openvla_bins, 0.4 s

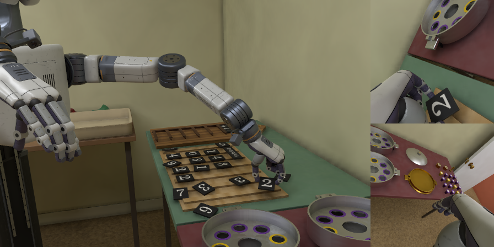R -225 37 569, 5 97 25, 90 6 -43, 96, tips 15 -12 123, 21 106 124, 4 106 125, -13 107 122, -28 104 102. L 247 167 1056, 4 90 44, -95 -11 30, 28, tips 14 -16 124, 15 -73 125, 6 -45 64, -10 -41 58, -22 -40 53. Base. Camera 488, -5 -97 -25

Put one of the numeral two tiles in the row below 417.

128 128 128 128 128 128 255 128 128 128 128 128 128 128 128 128 128 128 128 128 128 128 68 115 177 112 174 141 34 128 128 128 128 128 128 128 128 128 128 127 127 128 127 127 128 128 128
